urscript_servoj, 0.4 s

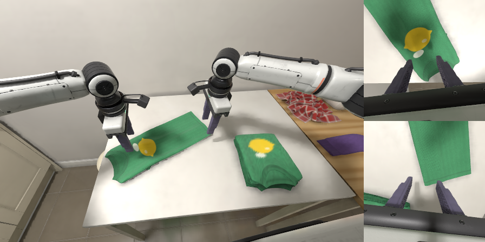R joints 84 43 -87 97 81 -85 -33, 505 -198 106, 10 2 -100, 99 -4 10, 61. L joints 92 28 -98 95 86 -82 -24, 488 102 106, 9 1 -100, -100 4 -9, 60. Torso joints 348. Base. Head -12 47. Camera 148 -17 537, 67 -14 -73, -21 -98 0
servoj([1.4606, 0.7446, -1.5148, 1.7015, 1.4209, -1.4897, -0.5737]) # right
rq_move(134) # right
servoj([1.6070, 0.4806, -1.7096, 1.6651, 1.5064, -1.4259, -0.4180]) # left
rq_move(136) # left
set_torso([0.348])
set_base([0.000, 0.000, 0.0000])
set_head([-0.2097, 0.8204])

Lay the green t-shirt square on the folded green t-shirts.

servoj([1.4460, 0.6956, -1.5079, 1.7557, 1.4410, -1.5433, -0.2596]) # right
servoj([1.5799, 0.3776, -1.6888, 1.4244, 1.5518, -1.4371, -0.7821]) # left
set_head([-0.2111, 0.8203])
